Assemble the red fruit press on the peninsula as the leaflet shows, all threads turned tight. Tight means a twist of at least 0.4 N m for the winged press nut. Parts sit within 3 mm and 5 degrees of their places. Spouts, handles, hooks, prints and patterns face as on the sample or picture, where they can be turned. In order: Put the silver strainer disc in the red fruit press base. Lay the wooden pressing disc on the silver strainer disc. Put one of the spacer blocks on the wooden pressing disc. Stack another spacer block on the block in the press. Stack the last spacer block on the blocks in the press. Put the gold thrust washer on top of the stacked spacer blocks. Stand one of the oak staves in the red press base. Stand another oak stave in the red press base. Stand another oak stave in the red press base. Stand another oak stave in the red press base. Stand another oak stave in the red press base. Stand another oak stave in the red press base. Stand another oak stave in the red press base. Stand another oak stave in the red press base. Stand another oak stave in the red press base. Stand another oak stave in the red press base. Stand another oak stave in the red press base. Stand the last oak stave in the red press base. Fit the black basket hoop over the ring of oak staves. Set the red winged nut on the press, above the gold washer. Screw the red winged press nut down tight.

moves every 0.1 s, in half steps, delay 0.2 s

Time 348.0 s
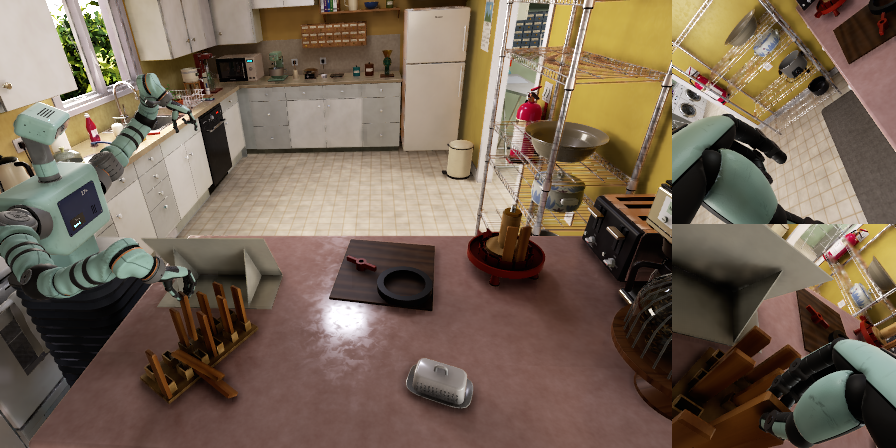C530 R391661445499600500575500567006t513531604i520549605m506549605e309642442 L347605636500600500402500479039t513496605i513425605m505464562e287604680

R478418483500534500500
R476412490500534500500
R476408490500534500500
R475406488500534500500
R475404488501534499500
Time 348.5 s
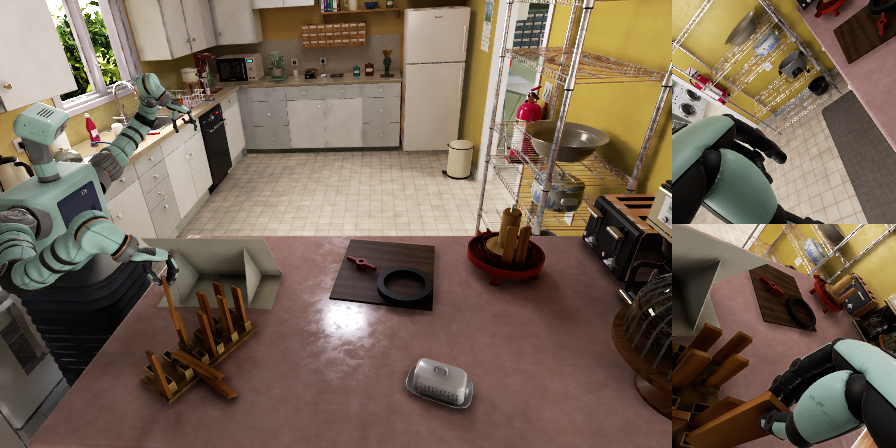C530 R386639439499600500592501539006t513531604i520549605m506549605e303631437 L347605635500600500402500479039t513496605i513425605m505464562e287604680

R473402487500534500500
R473404487500532500500
R476410490499528499500
R479428492499522499500
R485450495500516500500
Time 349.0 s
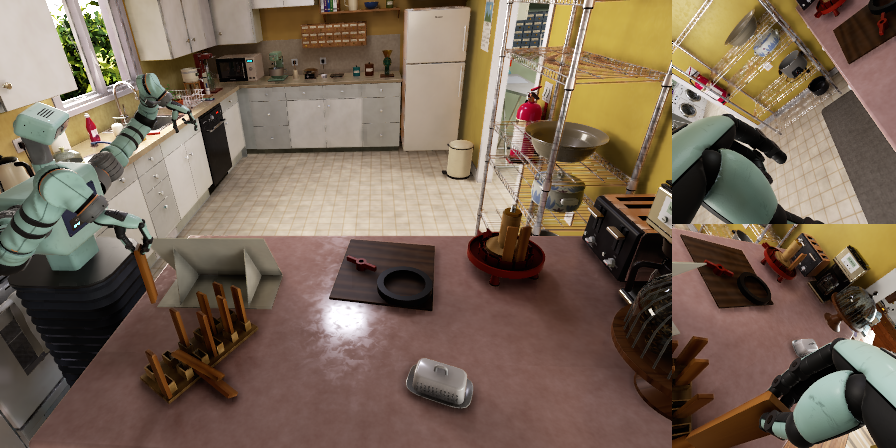C530 R380614435500600500600500509006t513531604i520549605m506549605e301616438 L347605635500600500402500479039t513496605i513425605m505464562e287604680

R492472497500508500500
hold
hold
R499498501500500500500
hold
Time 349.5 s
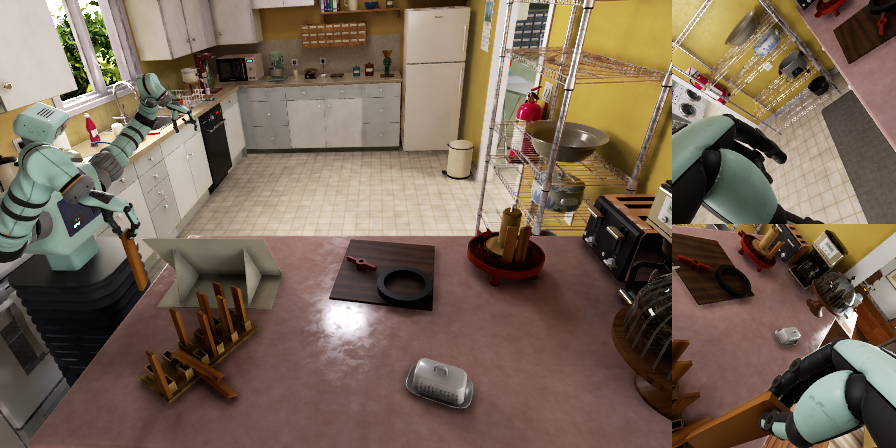C530 R378607434500600500600500501006t513531604i520549605m506549605e301612439 L347605635500600500402500479039t513496605i513425605m505464562e287604680

B500504500
B500510500
B500518500
B499526500
B499533500
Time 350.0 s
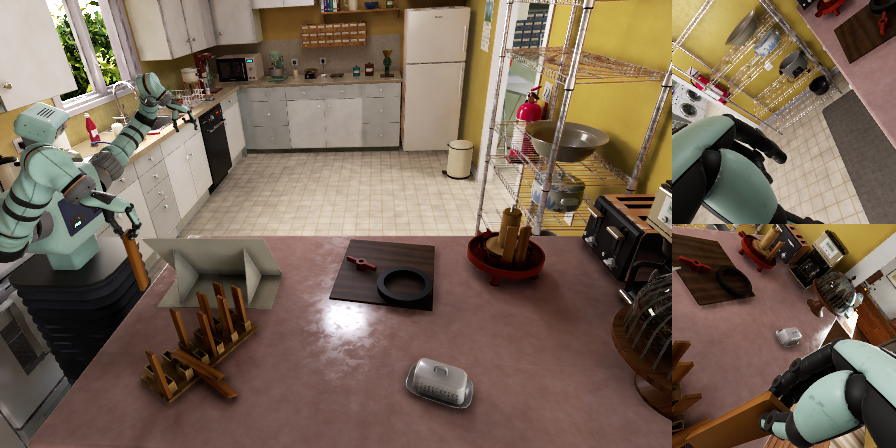C530 R378608437500600501600500501006t513531604i520549605m506549605e302612444 L347605638500600501402500479039t513496605i513425605m505464562e287604684

B499539499
B499546499
R496498501 B499551500
B499556500
B499560500
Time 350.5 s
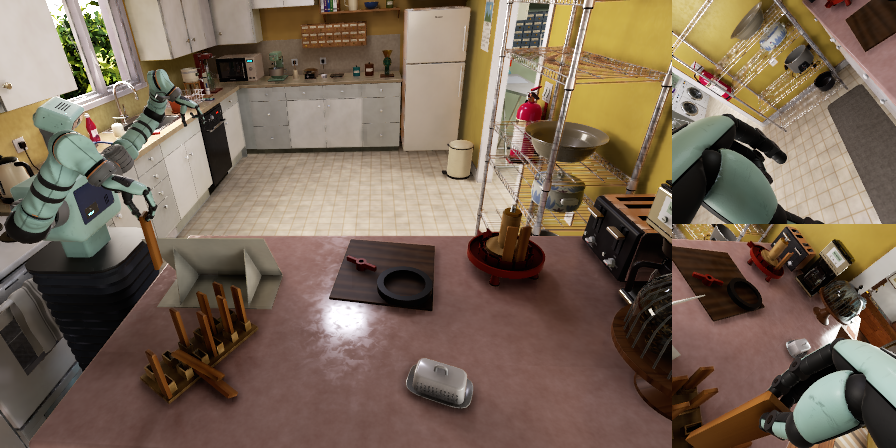C530 R380607461500600500600500501006t513531604i520549605m506549605e303612466 L348605662500600500402500479039t513496605i513425605m505464562e289604707

B498564499
B498567499
B499569500
B499570500
B498570499
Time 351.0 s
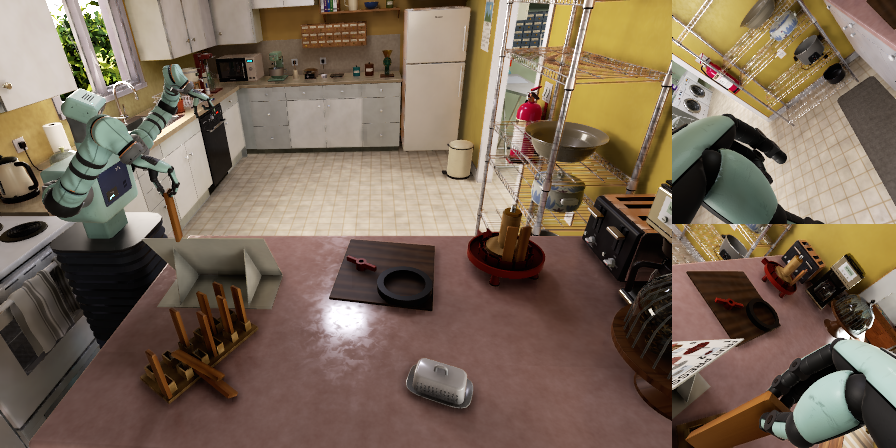C530 R382607497500600500600500501006t513531604i520549605m506549605e305612502 L351605698500600500402500479039t513496605i513425605m505464562e291604742

B498569499
B499569500
B499567500
B498563500
B498560499
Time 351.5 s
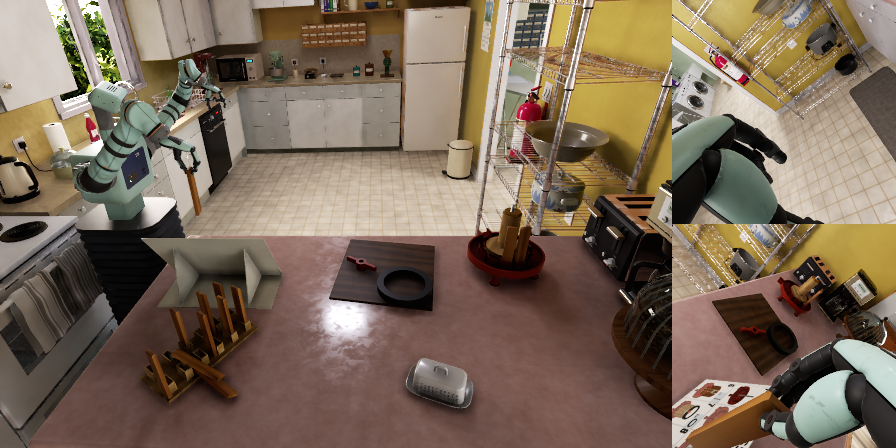C530 R384607535500600500600500500006t513531604i520549605m506549605e308612540 L354605736500600500402500479039t513496605i513425605m505464562e294604781

B499556499
B499551500
B499545500
B499539500
B499532500
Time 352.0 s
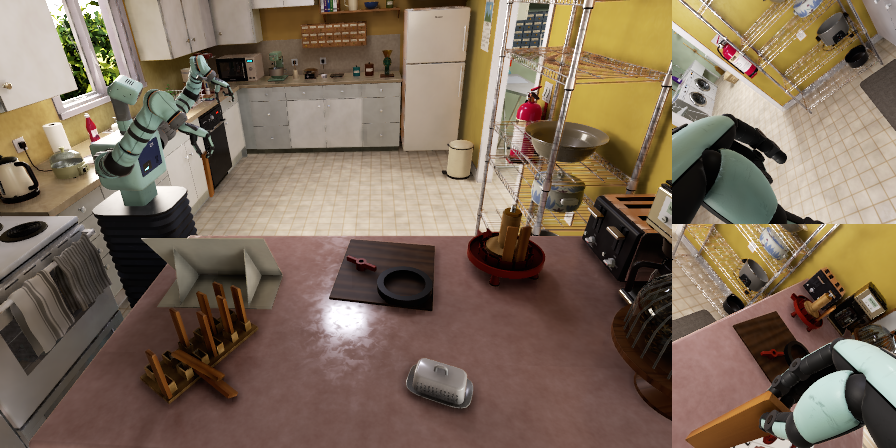C530 R386607566500600500600500500006t513531604i520549605m506549605e309612570 L356606767500600500402500480039t513496605i513425605m505464562e297604810

B500525500
B500518500
B500510500
hold
B502500500
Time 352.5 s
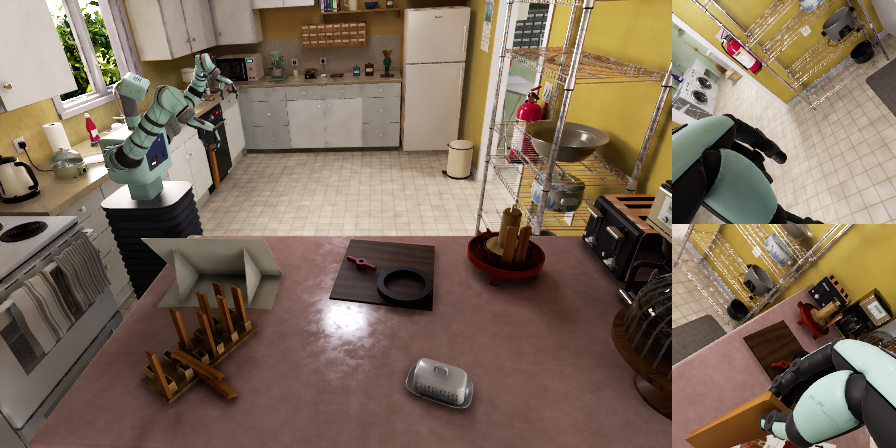C530 R387607578500600500600500500006t513531604i520549605m506549605e310612582 L357606779500600500402500480039t513496605i513425605m505464562e298604823

B506500500
Rt501513495m499492496 B511500500
B515500500
B519500500
B523499500
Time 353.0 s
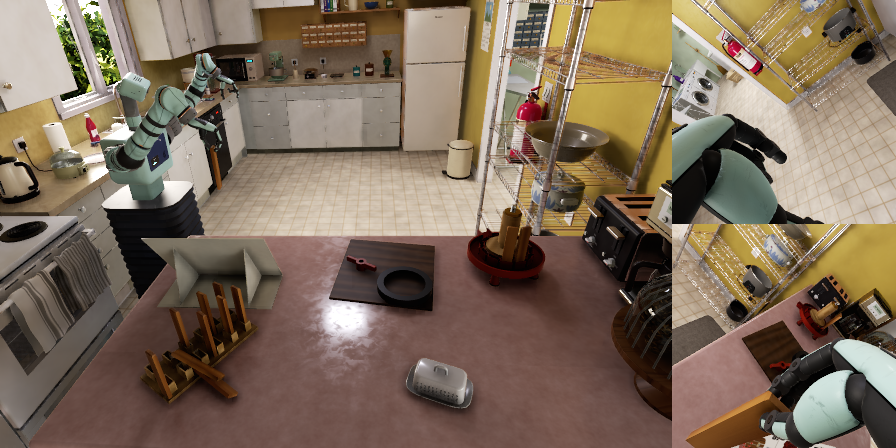C530 R391607577500600500600500500006t512530604i520548605m506549605e315612582 L361605778500600500402500480039t513496605i513425605m505464562e302604822

B527499500
B530500500
B535500501
B539499502
B542498500
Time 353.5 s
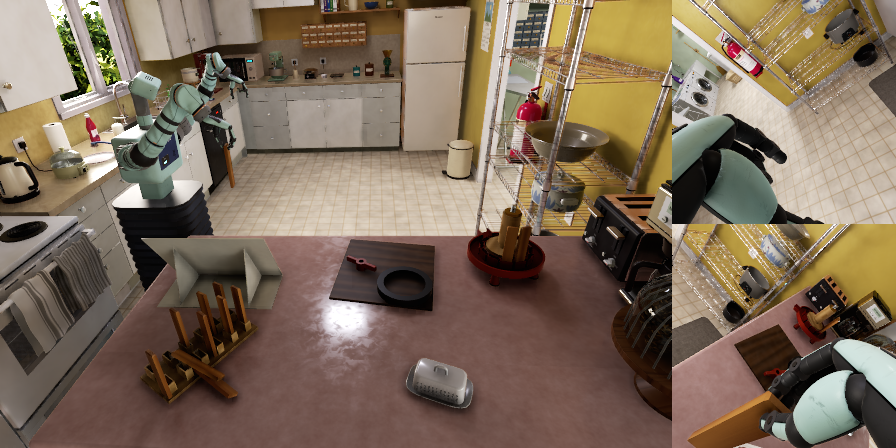C530 R402605578501600500600499501006t512530604i520548605m506549605e331612581 L372604779501600499402501479039t513496605i513425605m505464562e318603821

B545498499
B548499499
R520496503 B549500500
R501488504 B551501501
R493488501 B554500501
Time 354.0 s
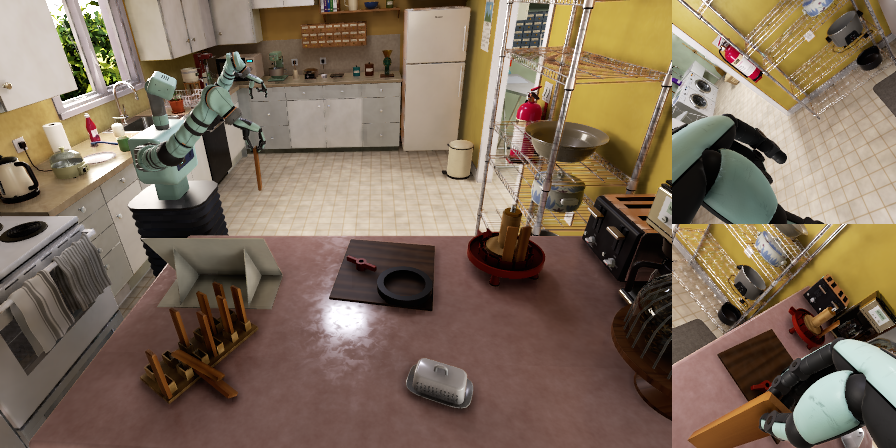C530 R433608572499600500600501501006t512530604i520548605m506549605e359612581 L403605772499600500402499479039t513496605i513425605m505464562e346604817

R502496496 B557500501
B559500501
B561499501
B564499501
R510498493 B566499501
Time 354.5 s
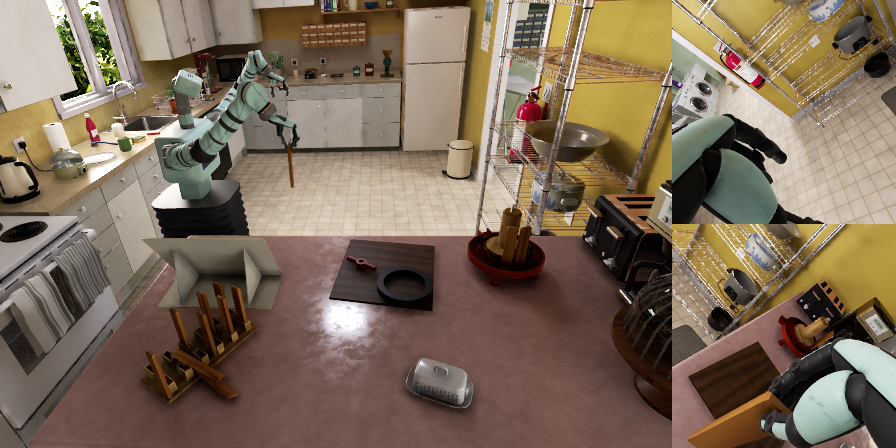C530 R463607570500600500600500501006t512530604i520548605m506549605e392612579 L432605771500600500402500479039t513496605i513425605m505464562e378604814

R507496496 B567499500
B569500501
R490504490 B571499502
R478500491 B569498501
R470496498 B568499500
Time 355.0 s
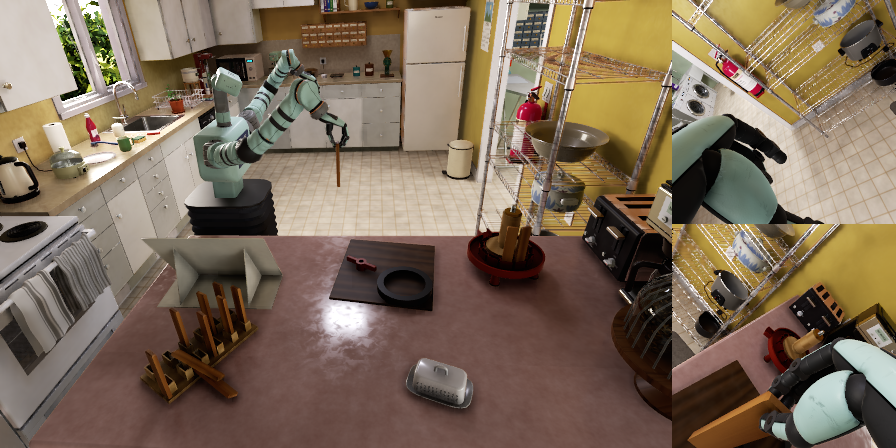C530 R506608567499600500600501501006t512530604i520548605m506549605e427612572 L473606768499600500402499479039t513496605i513425605m505464562e411604812

R477494508 B568499500
B568499501
B569500501
B568500500
B568500500
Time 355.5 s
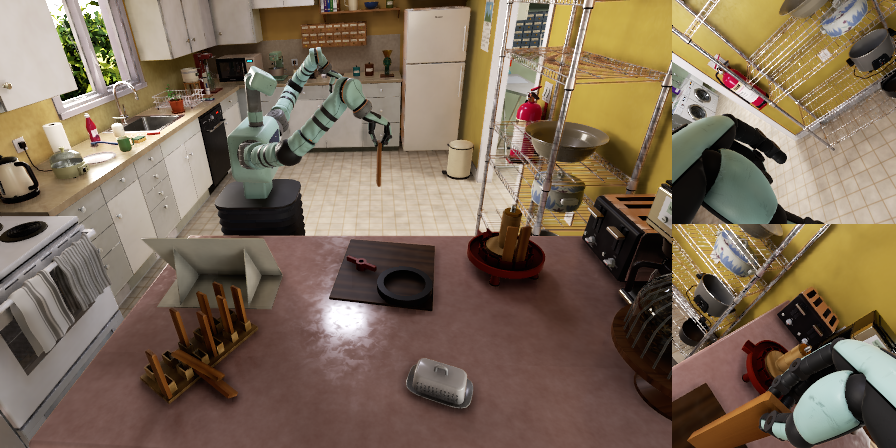C530 R540606563500600500600500501006t512530604i520548605m506549605e464613568 L508604764500600500402500479039t513496605i513425605m505464562e448604808

B567499501
B565499501
B563499501
B562499500
B560499500
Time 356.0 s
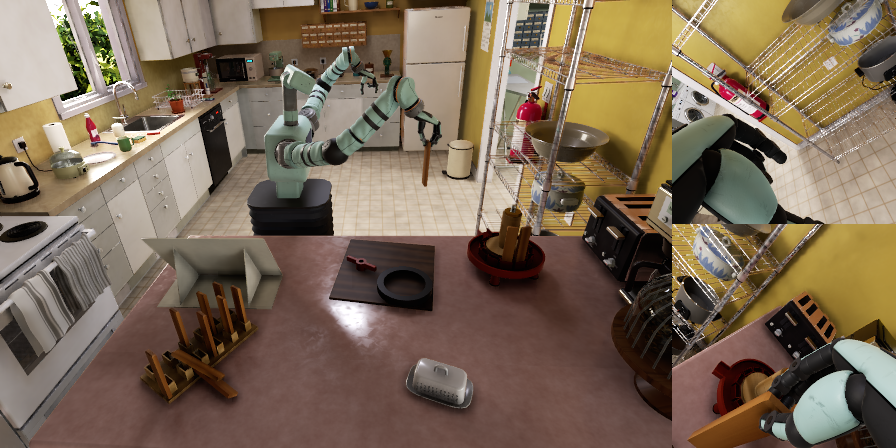C530 R578607560500600500600500502006t512530604i520548605m506549605e500613564 L545605761500600500402500478039t513496605i513425605m505464562e484604805

B558500501
B555500501
B553499501
B550499500
B547500500
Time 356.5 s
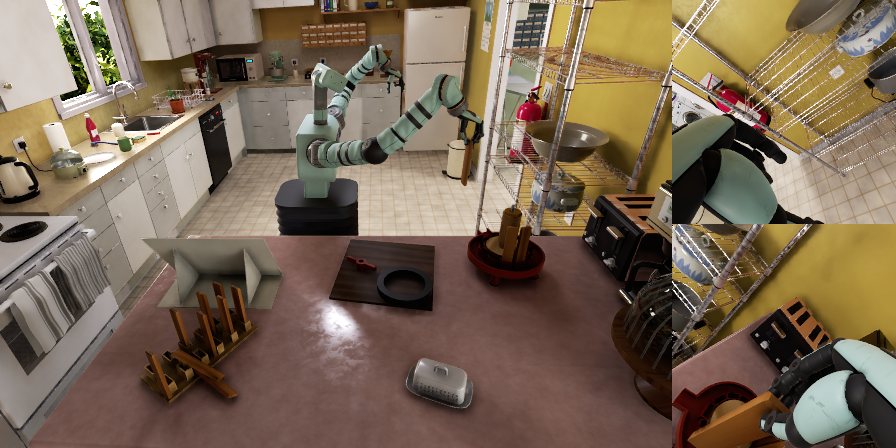C530 R610607558500600500600500502006t512530604i520548605m506549605e532613561 L577605758499600500402499478039t513496605i513425605m505464562e516604802

B544500501
B541499501
B538499500
B534500500
B530500500
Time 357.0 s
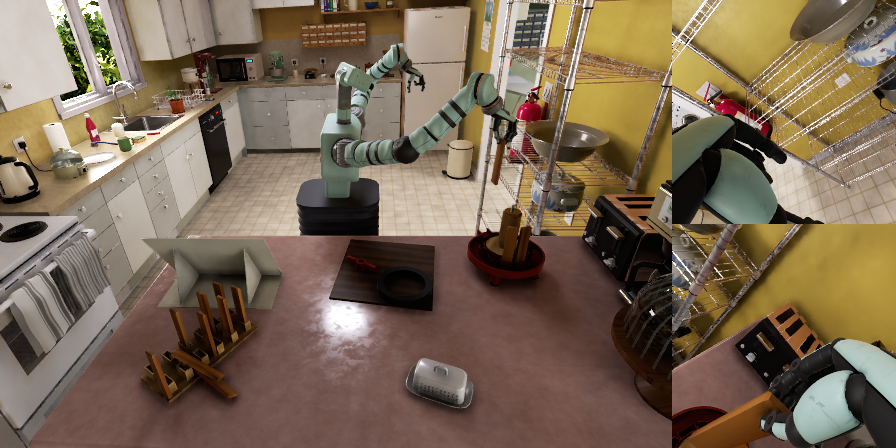C530 R634607556500600500600500502006t512530604i520548605m506549605e556613559 L600605756500600500402500478039t513496605i513425605m505464562e539604800

B526500500
B523500500
B519500501
B515500501
B511500500
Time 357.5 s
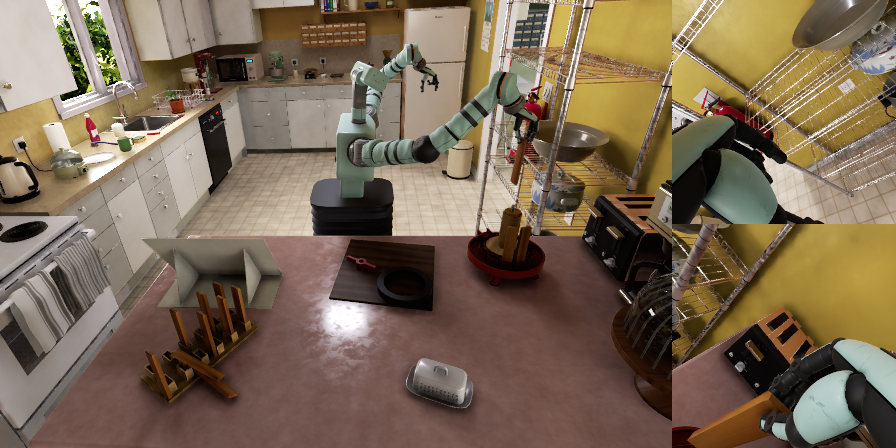C530 R648607555500600500600500502006t512530604i520548605m506549605e571613558 L614605755500600500402500478039t513496605i513425605m505464562e553604799

B507500500
hold
hold
hold
hold
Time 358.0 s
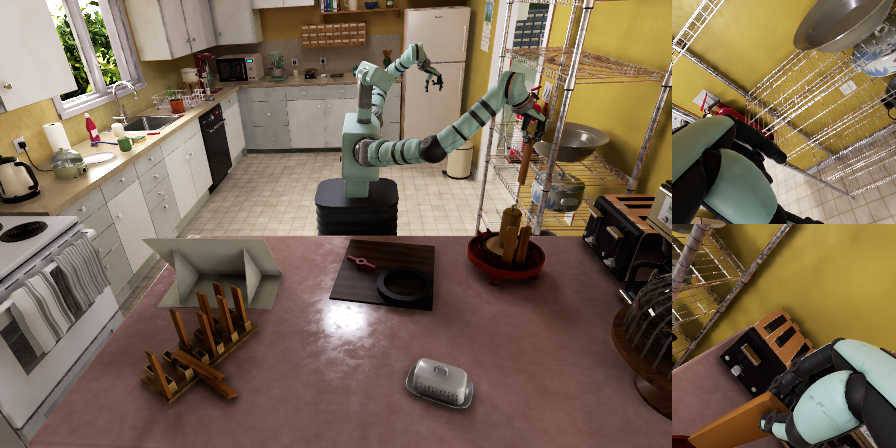C530 R651607555500600500600500502006t512530604i520548605m506549605e574613558 L617605755500600500403500478039t513496605i513425605m505464562e556604799

hold
hold
R503518492500508500500
R503536483500516500500
R505552473500524500500
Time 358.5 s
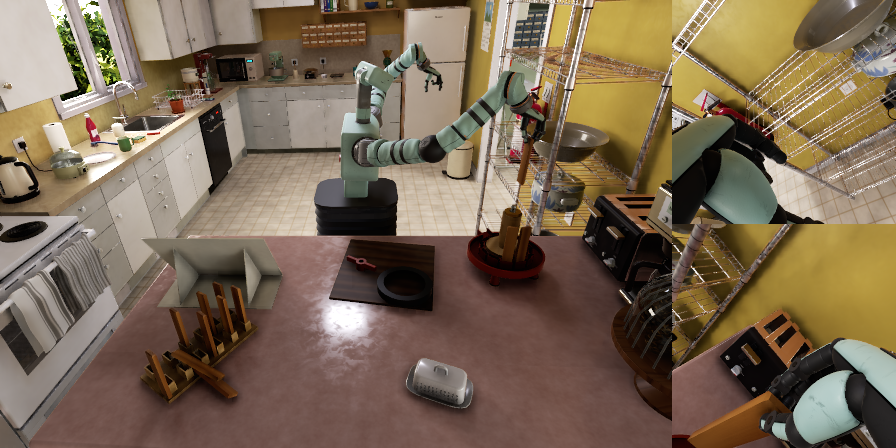C530 R652608554500600500600500500006t512530604i520548605m506549605e574613558 L617605755500600500402500478039t513496605i513425605m505464562e557604799

R508564465500532500500
R511572462500534500500
R514574462500534500500
R514574462500534500500
R512572464497534500500
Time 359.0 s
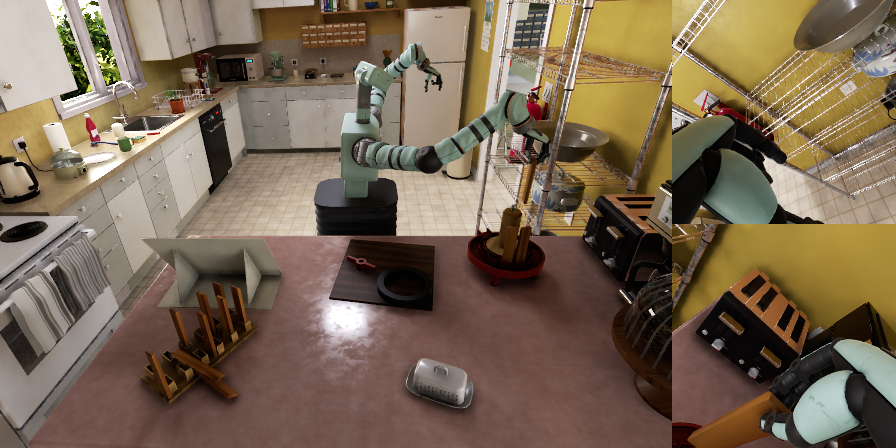C530 R655626545500600501596501471006t512530604i520548605m506549605e571622553 L617605755500600500403500478039t513496605i513425605m505464562e557604799

R512572464497534500500
R512572464500534500500
R512570464500534500500
R509570461499534499500
R497562450499532499500
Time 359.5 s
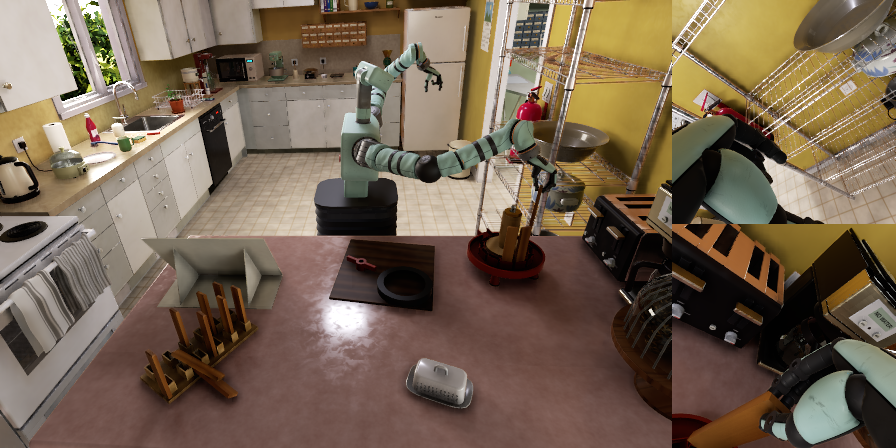C530 R660646534499600500581501442006t512530604i520548605m506549605e572629553 L617605755500600500403500478039t513496605i513425605m505464562e557604799

R486550442500528500500
R479534449500520500500
R480518461497514500500
R486508480
R493502496500502500500
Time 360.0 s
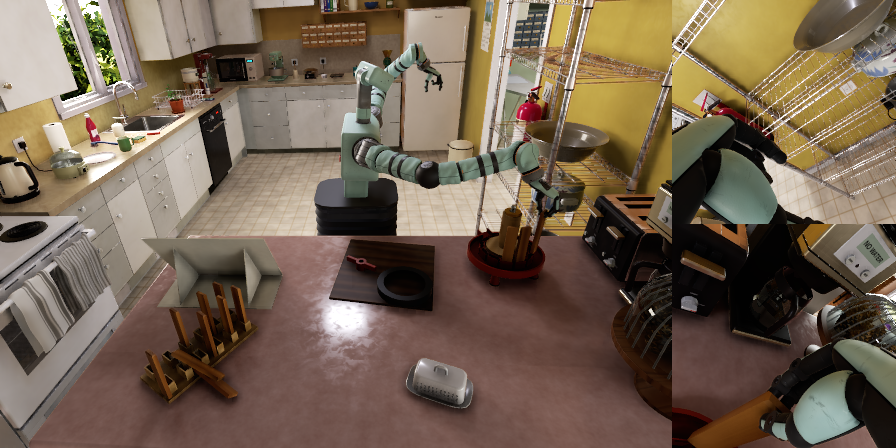C530 R657657521499600500566501425006t512530604i520548605m506549605e571633552 L617605755500600500403500478039t513496605i513425605m505464562e557604799

hold
hold
hold
hold
R496502501
R497504503
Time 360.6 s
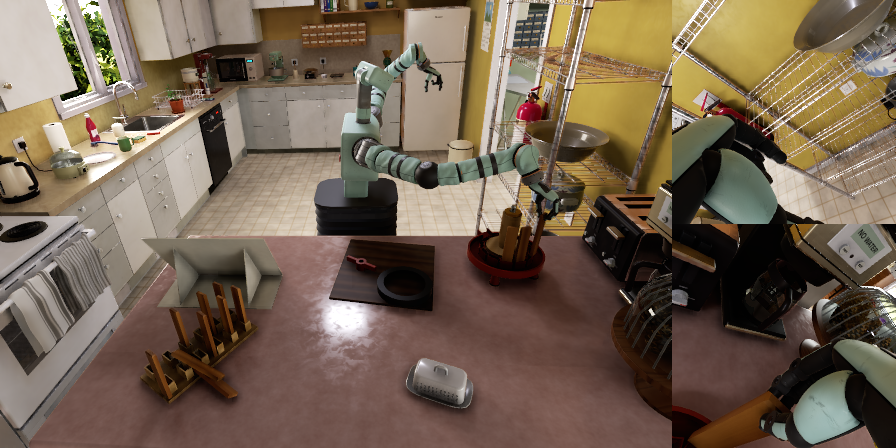C530 R657658520499600500565501424006t512530604i520548605m506549605e571633552 L617605755500600500403500478039t513496605i513425605m505464562e557604799

hold
hold
hold
R483498505497502497500
R469500508494506494500
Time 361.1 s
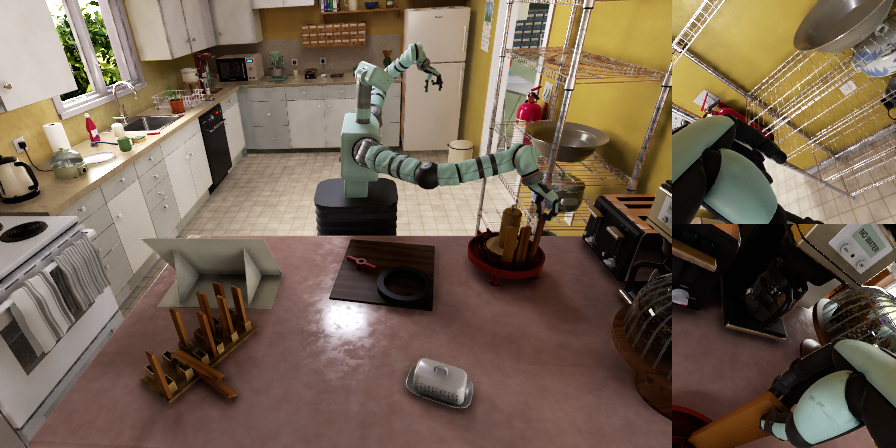C530 R657658520499600500565501424006t512530604i520548605m506549605e571633552 L617605755500600500403500478039t513496605i513425605m505464562e557604799

R473508506
R487518504
R497524503
R500528503
R499532501
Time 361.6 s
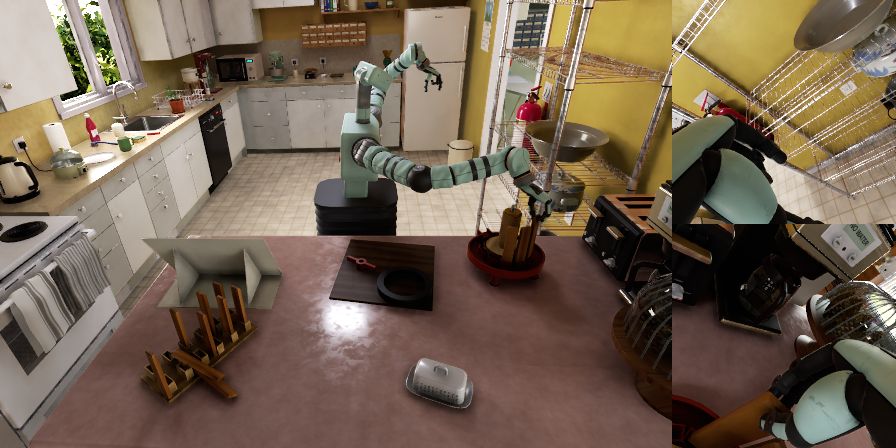C530 R653661521502600498563497422006t512530604i520548605m506549605e564635548 L617605755500600500403500478039t513496605i513425605m505464562e557604799

R497530500
R497518500
hold
hold
hold
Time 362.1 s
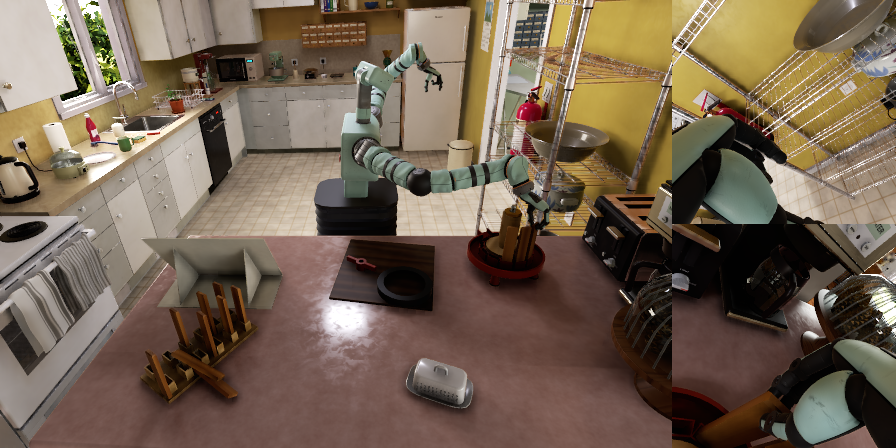C530 R653667521501600498563497422006t512530604i520548605m506549605e564637548 L617605755500600500403500478039t513496605i513425605m505464562e557604799

hold
hold
Rt501507498i499496499m500497499
R496498501t500499500i500499500m500499500
Ri500501500m500501500
Rt500499500i500502500m500502500
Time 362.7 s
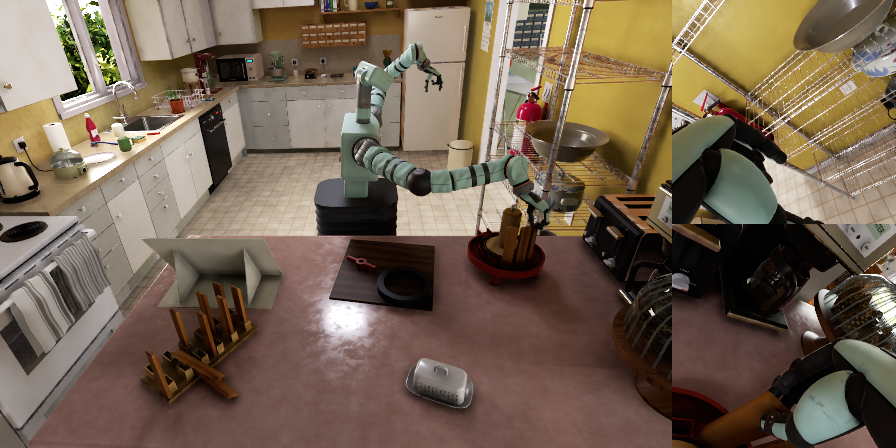C530 R653667521501600498563497422007t512529604i520549606m506549605e564637548 L617605755500600500403500478039t513496605i513425605m505464562e557604799

R499500501t500499500i500503500m500503500
Rt500498500i500503500m500503500
Rt500494500i500506500m500505500
hold
hold
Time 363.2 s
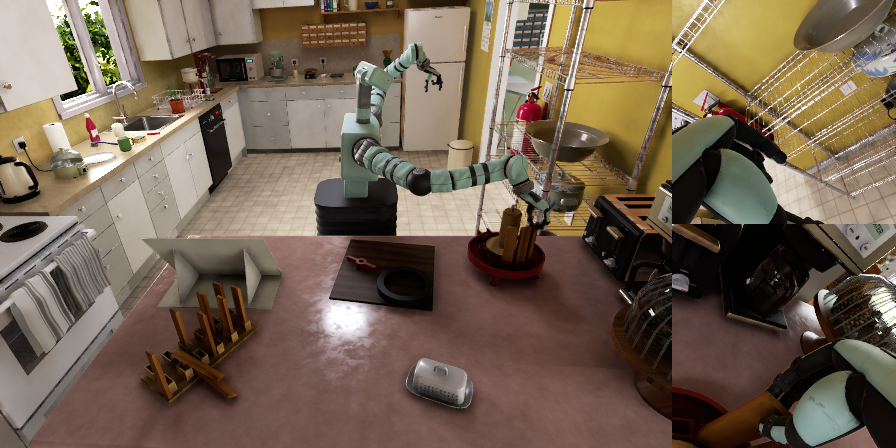C530 R653666521501600498563497422014t512526605i520553605m506553605e564637548 L617605755500600500403500478039t513496605i513425605m505464562e557604799

hold
hold
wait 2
R499480501
R494460497
R476454481500508497500
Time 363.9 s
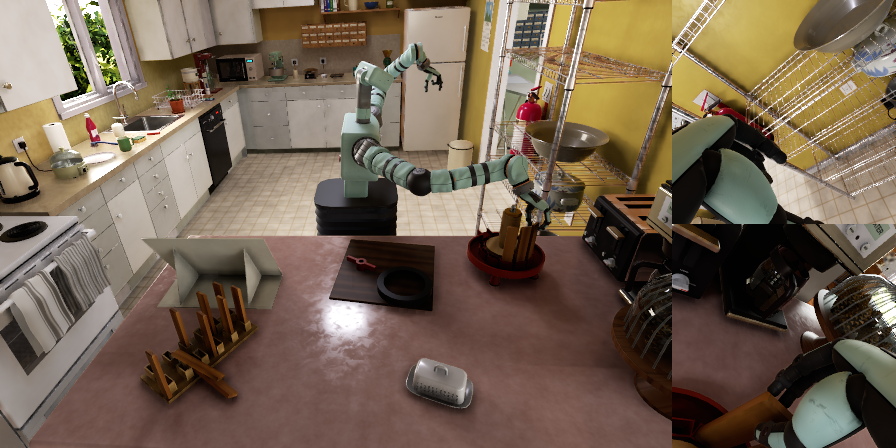C530 R653665521502600498563497422021t512522605i520556606m506556605e564636548 L617605755500600500403500478039t513496605i513425605m505464562e557604799

R459458459502516496500
R441480441503522497500
R428502428504526496500
R423512425503526494500
R418514432503528494500
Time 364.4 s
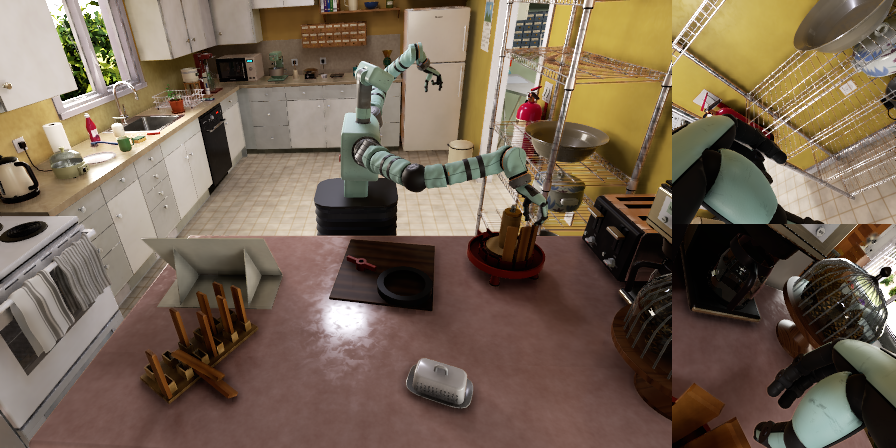C530 R641657508504600500550497413021t512522605i520556606m506556605e556632544 L617605755500600500403500478039t513496605i513425605m505464562e557604799

R412516443503528494500
R406518451503528494500
R400520462503528494500
R397522474500528494500t501500500i500499500
R399522481500528494500
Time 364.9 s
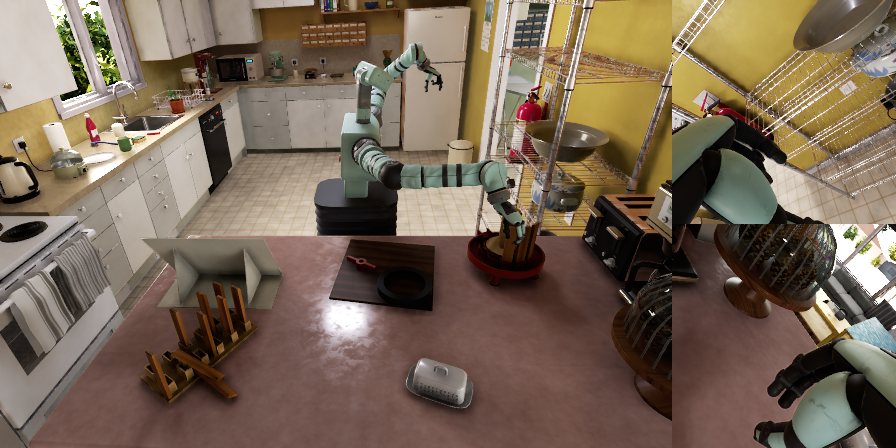C530 R617662492510599501525498403022t512522605i520556606m506556605e536624540 L617605755500600500403500478039t513496605i513425605m505464562e557604799

R404522484503526494500
R424518487503520497500
R445512492501514499500
R472508497
hold
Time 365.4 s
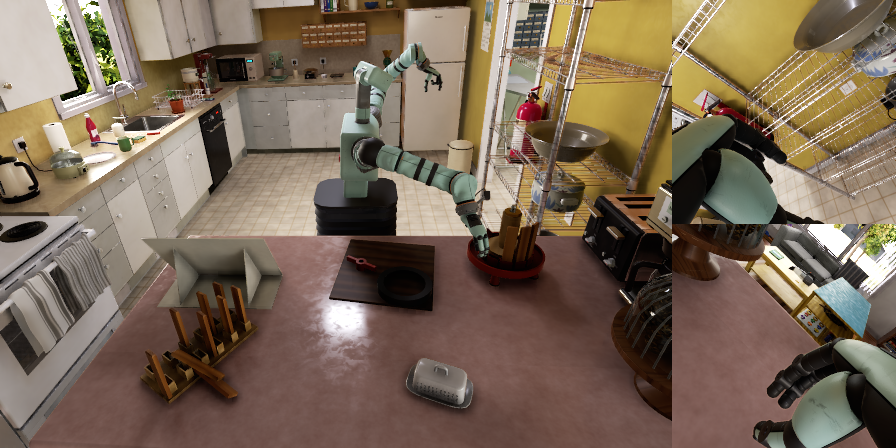C530 R595667487515599499504498400021t513522605i520556606m506556605e523606545 L617605755500600500403500478039t513496605i513425605m505464562e557604799

hold
hold
R497500503500502500500
B496500500
B488500500
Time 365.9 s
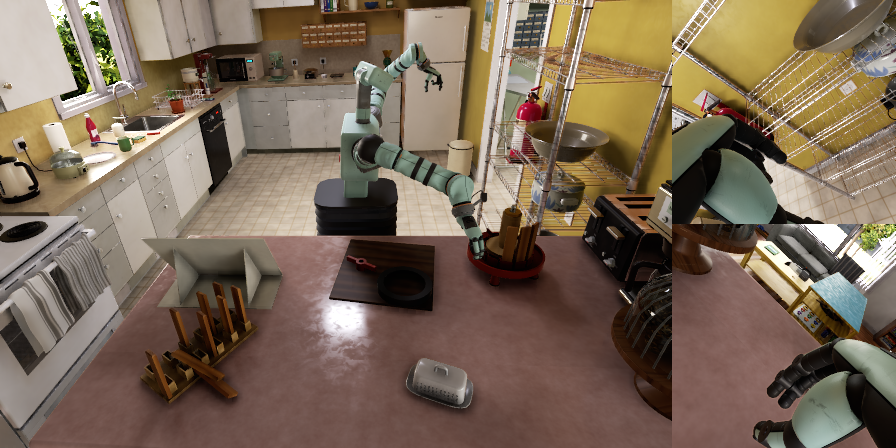C530 R594667487515599499503498400021t513522605i520556606m506556605e523605546 L617605755500600500403500478039t513496605i513425605m505464562e557604799

B479500499
B471500499
B463500499
R490498501 B456500499
B449500498
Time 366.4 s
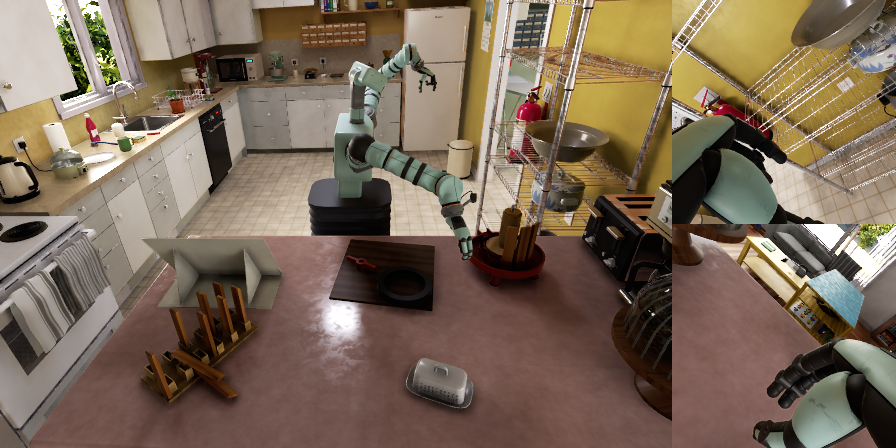C530 R581667488515599499502498400021t513522605i520556606m506556605e510604547 L605605756500600500402500478039t513496605i513425605m505464562e544604800

B444500498
B440500498
B436500498
B433500498
B431500498
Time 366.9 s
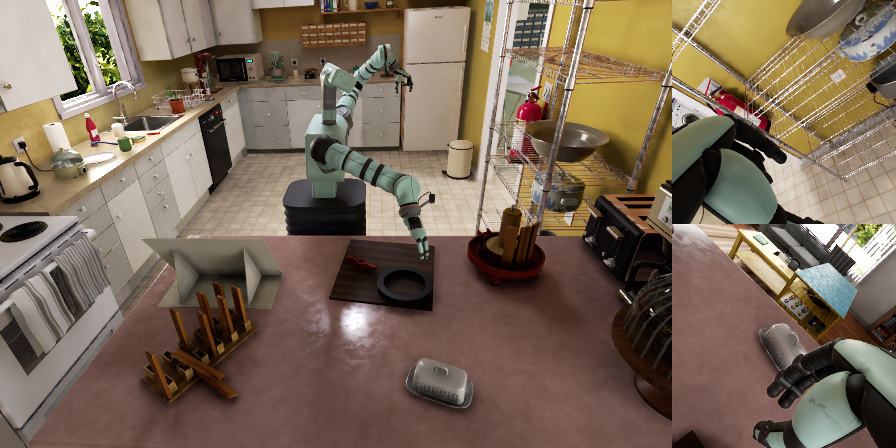C530 R548667490514599499502498400021t513522605i520556606m506556605e478605549 L574605757500600500402500479039t513496605i513425605m505464562e514604802

B431500497
B431500497
B433500498
B436500498
B440500498
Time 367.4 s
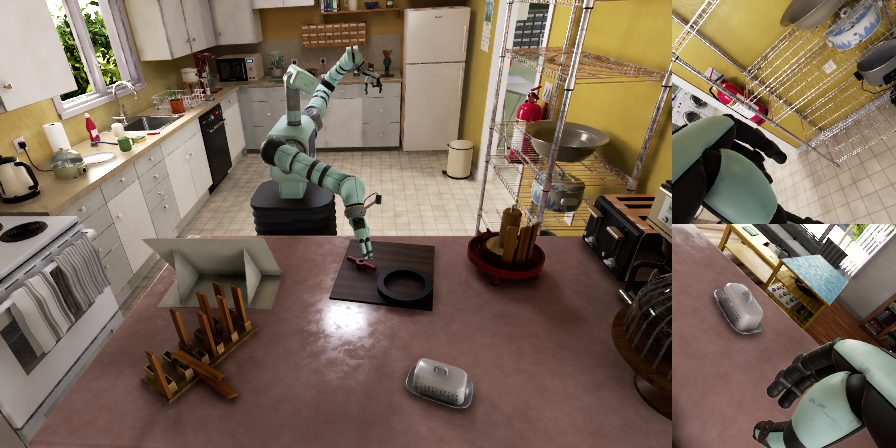C530 R508667492515599498501498400021t513522605i520556606m506556605e439606552 L536605760500600500402500480039t513496605i513425605m505464562e477604805

B445500498
B450500499
B456500499
B464500499
B472500499
